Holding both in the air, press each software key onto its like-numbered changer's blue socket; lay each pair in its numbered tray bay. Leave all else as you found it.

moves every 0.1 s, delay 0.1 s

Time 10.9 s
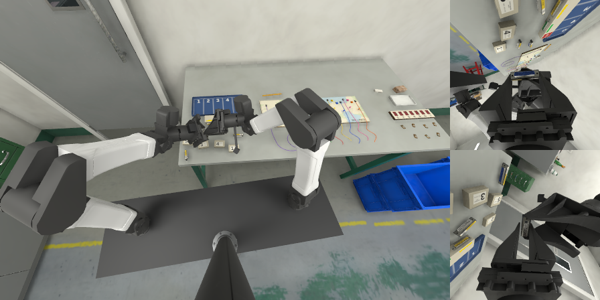C564 R478643338403524505476412459015 L483643340577548543470468590054

R499501501500501500500
hold
hold
L502497502501500500521
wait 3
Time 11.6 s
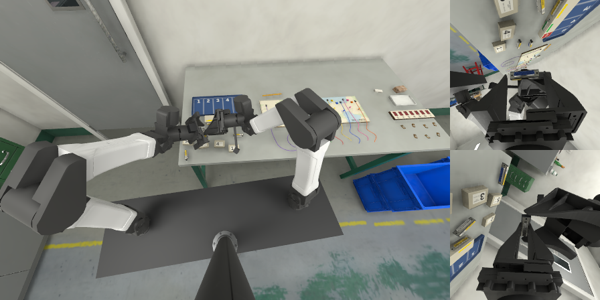C564 R478643338403524505476412460015 L483643340577548543470468590075

R500500502 L500497501
R507499507500503500500 L495495499
R515499513500506500500 L490493495501499500500
R529498524501510500500 L487492492500497499500
R542496534501513501500 L488495490498492499500
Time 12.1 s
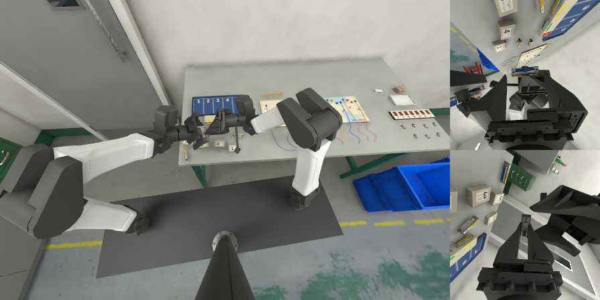C564 R481643341403524508475412461015 L481641339577547544469467589075

R553495543502516501500 L503506492493484498500
R558496548502518501500 L518517495490475498500
R559499550501519500500 L533523499489468496500
R558501549500519500500 L540525502488464495500
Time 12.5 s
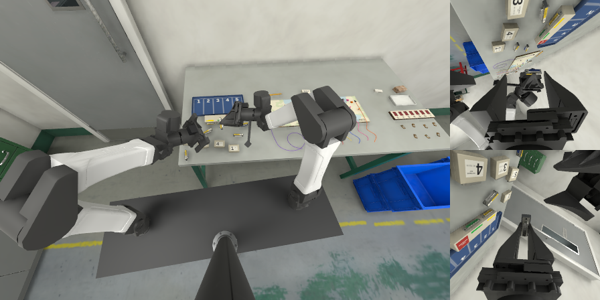C563 R499643356407524527467412466015 L483644337567550555451475583075

R556501547499518500500 L542530502487461495500
R553501545499517501500 L545532502486459496500
R543501536499514501500 L546533501486459496500
R531501525499511500500 L546534500486459496500
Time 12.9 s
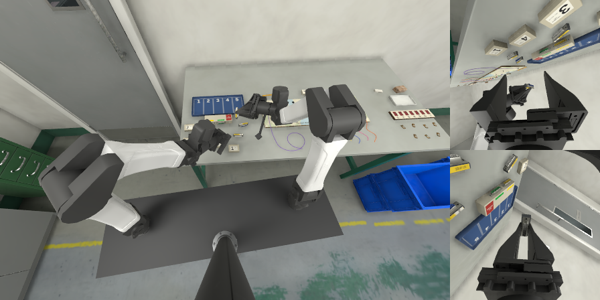C564 R518643371414524545461412474015 L497654338540558571417490555075

R518500515 L543535498487461496500
R508500508 L538533497488464497500
L530528497490470498500
L522521497492478499500
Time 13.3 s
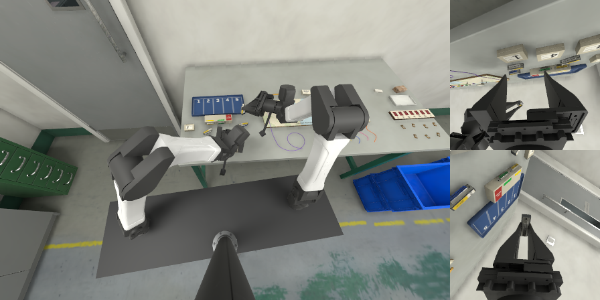C564 R524644375418525551459412477015 L512665338510568573401500513075

L512513498495487500500
hold
hold
hold
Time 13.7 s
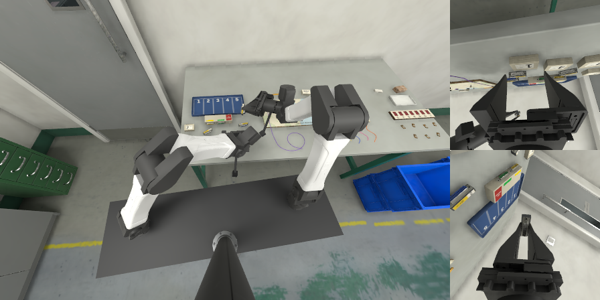C564 R524643375418525551459412477015 L516669337499572569400501498075

hold
L501501500
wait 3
L499507499
L498512499
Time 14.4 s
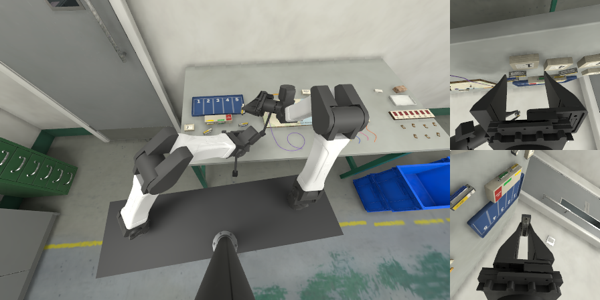C564 R524643375418525551459412477015 L516668337499572569400501498075

L498517498501500500500
L499519497
L498518499
L499515500
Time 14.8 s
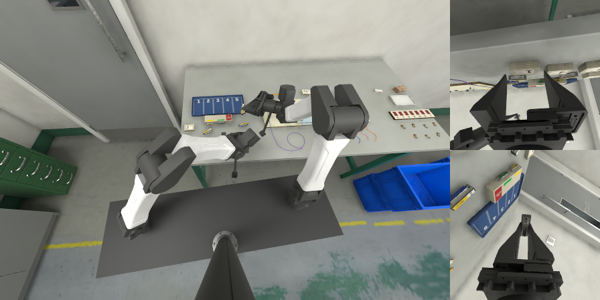C564 R524643375418525551459412477015 L515672337500572570400502498075

hold
L500506498500500500460
L498504498500500501460
L498504499500500501460
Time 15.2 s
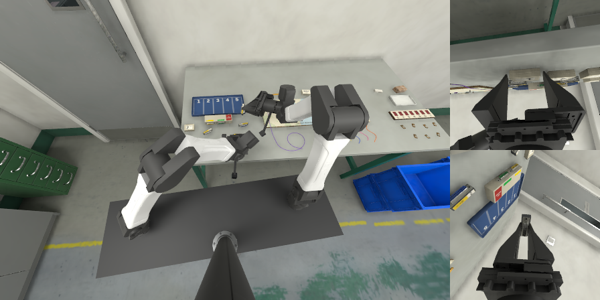C564 R524643375418525551459412477015 L516675337500571570400502498059

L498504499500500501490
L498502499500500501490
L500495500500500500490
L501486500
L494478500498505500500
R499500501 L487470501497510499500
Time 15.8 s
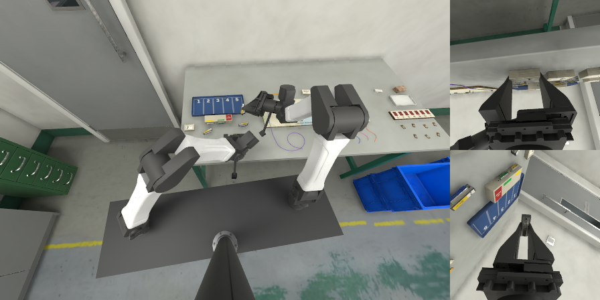C564 R524643375418525551459412477015 L515675337499572570400501497054

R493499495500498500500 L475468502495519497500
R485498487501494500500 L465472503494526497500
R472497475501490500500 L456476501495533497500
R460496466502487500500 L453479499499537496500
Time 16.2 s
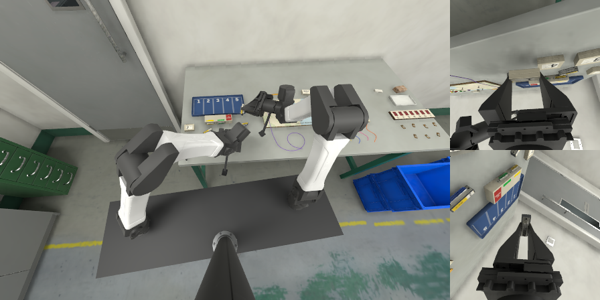C564 R522643374417525549460412476015 L508666338513575564401503516055

R450495458502483500500 L453479497504539495500
R442495452502481501500 L455479498510538494500
R436496448502479500500 L458478499516536494500
R434497446502479500500 L459478499520534494500
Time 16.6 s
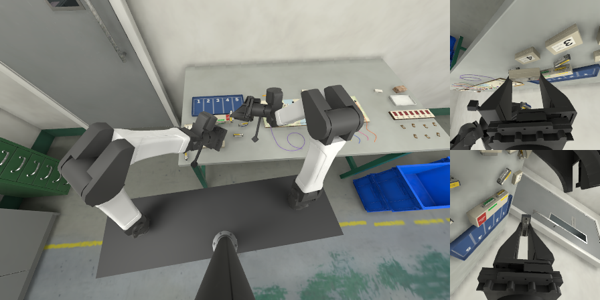C564 R506643361409524534465412468015 L491660337543573553418507557054

R438498450501480500500 L458478499525533494500
R446497457501483500500 L457477499529532495500
R460498469501487500500 L460478499531528495500
R474499478501491500500 L467480499530524496500
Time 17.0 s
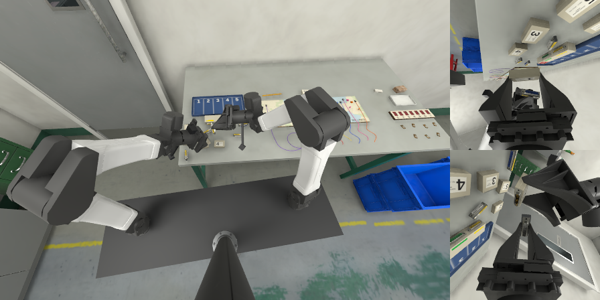C564 R485642345404524513473412460015 L476653337567556548446492584054

R485500487 L480482500524519497500
L493484502518513498500
L503487504511508498500
R499501501 L508491503
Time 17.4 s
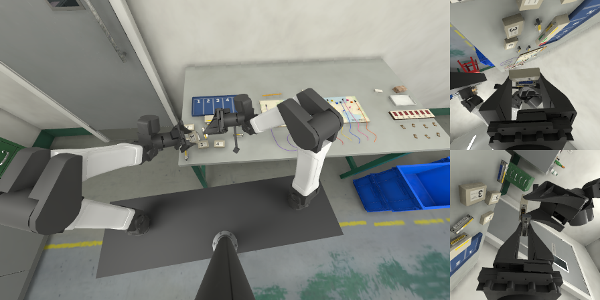C564 R478642339403524505476413457015 L468647338580540544466469589054

L507494503
hold
hold
hold
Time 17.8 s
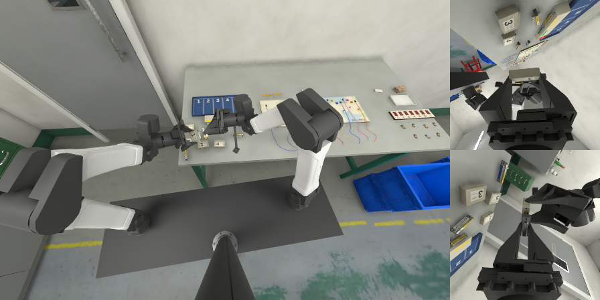C564 R478642339403524505476413457015 L470646338582538543469466589054

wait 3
L503498502501500500500
L504499501500500500500
L506498501
L507497502500501500500
L507497502
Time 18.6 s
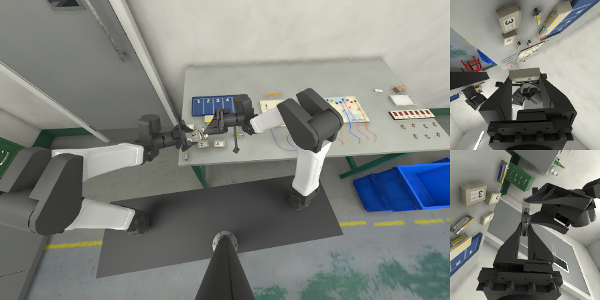C564 R478642339403524505476413457015 L471646338582538543469466589054

L506497503
L505497503
L505497502
L503497502
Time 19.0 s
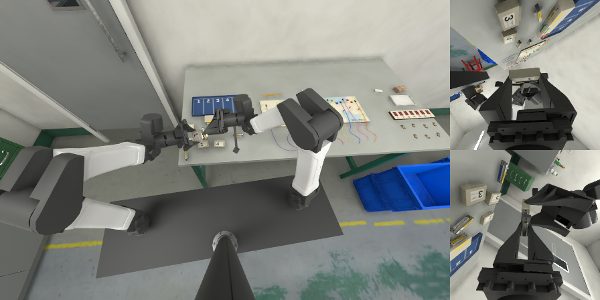C564 R478642339403524505476413457015 L473646338582539542470467589054

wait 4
L499497503
L497497503501499499500
L498497502
L498496502
L501497501
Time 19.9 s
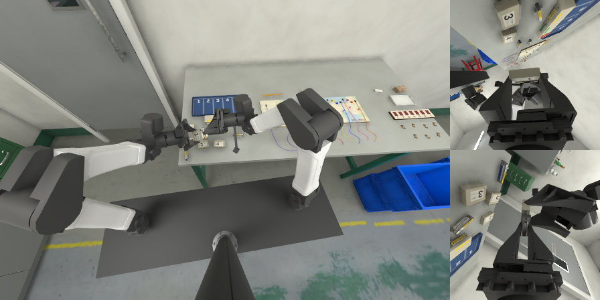C564 R478642339403524505476413458015 L473645338582538543469467589054

L502497501
L502496501
L502496501501500500500
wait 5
R496503495499498499500 L513482503506505496500
R493506489498496498500 L524466504512510493500
R490510481497494498500 L537445502520517489500
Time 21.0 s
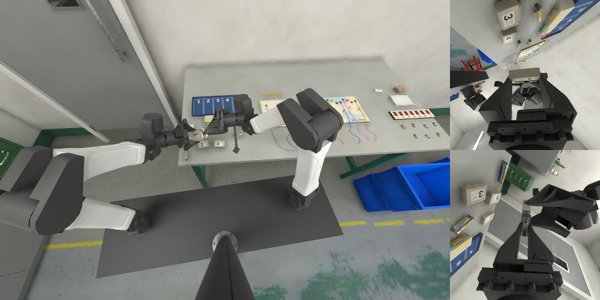C564 R478642338403524505476413458015 L473645338582538542469467589054

R486514472495492497500 L550423499529525484500
R482519463494490496500 L562402493537532480500
R479523455493488494500 L573381487544539477500
R476527449492486493500 L580365479551545474500
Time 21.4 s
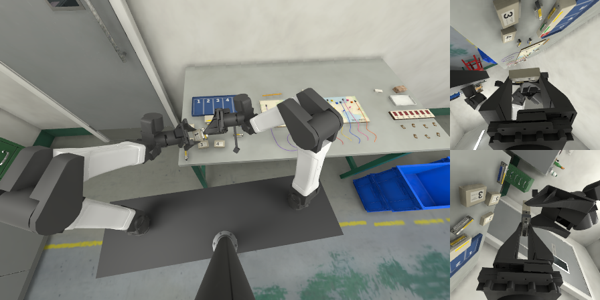C564 R478642338403524503477412458015 L475644338584536541471466589054

R475530443491485492500 L586352472557550472500
R474532440491485492500 L588347468559552471500
R474532440491485492500 L587345466560553471500
L587345465561553472500
R475532443491486492500 L584350468559551473500
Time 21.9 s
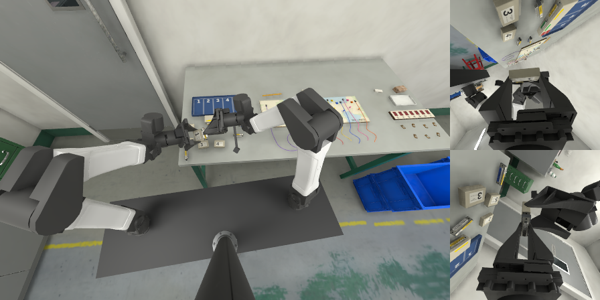C564 R477642336403524502478412458015 L476642338585535540472465589054

R480526454493489493500 L572375480549542477500
R485520468495492495500 L557405493536531482500
R491514481497496497500 L538437500524519488500
R497508494499499498500 L518468504512509494500
R502501505501502500500 L498496503501499500500
R507496515502504501500 L480518500493492506500
R507495516503505501500 L477522499491491507500
L480519498492492506500
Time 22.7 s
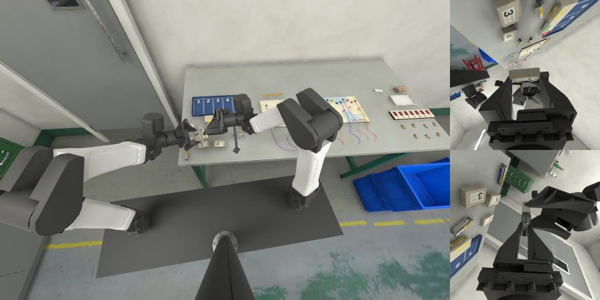C564 R478642338403524504477412458015 L474645338582538542470467589054

R502498508502502501500 L490509499496496502500
R500500503501501500500 L498499501500499500500
R499500502 L499497502500500499500
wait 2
R500500503501501500500 L499498502501499500500
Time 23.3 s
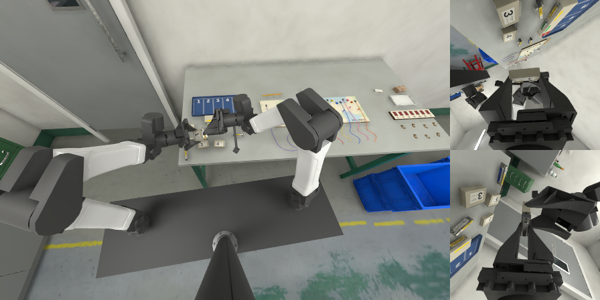C564 R478642338403524504476412458015 L474645338583538541471467590054

hold
R500500503
R500500503501501500521
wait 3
R501500503 L498498502
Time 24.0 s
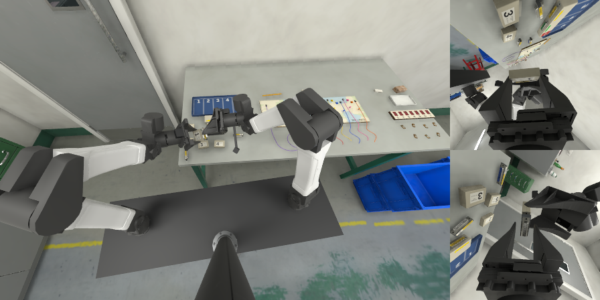C564 R478642338403524504476412458036 L474645338583538541471467590054

R505498503 L496499501
R510497503500500500500 L494501500500500500500
R515495502 L491504502499498500500
R517494502 L490506507498495499500
R515493502 L492509520496489499500
